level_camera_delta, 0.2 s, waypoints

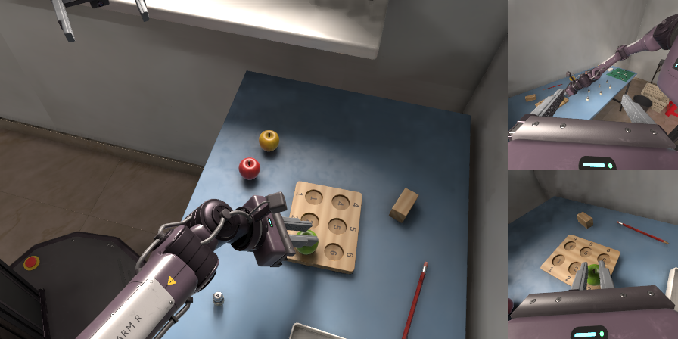R 89 719 354, 77 60 24, 30 0 -96, 19. L -239 447 593, 38 20 -90, -92 2 -38, 110. Camera 786, -1 82 57, 100 1 0

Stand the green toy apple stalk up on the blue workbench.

R500500500500500500481 L500500500500500500500
